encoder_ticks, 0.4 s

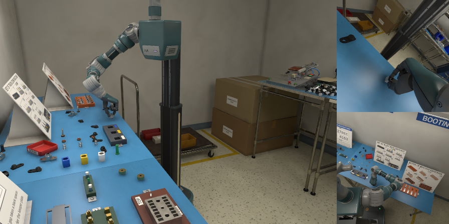R joints 37 37 -65 99 -98 100 69, 331 -96 927, 0 0 -100, -97 22 0, 3, tips 15 34 124, 16 60 125, 7 44 72, -10 41 63, -21 39 57. Torso joints 881. Base. Camera 1171 1077 1389, -72 -63 -30, -66 75 1
2466,2465,1311,3178,938,3185,2838,3,15,34,124,16,60,125,7,44,72,-10,41,63,-21,39,57,881,0,0,2048

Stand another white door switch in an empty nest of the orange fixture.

2460,2515,1361,3248,985,3171,2940,0,16,48,119,17,47,120,7,44,67,-10,41,59,-21,40,54,881,0,0,2048
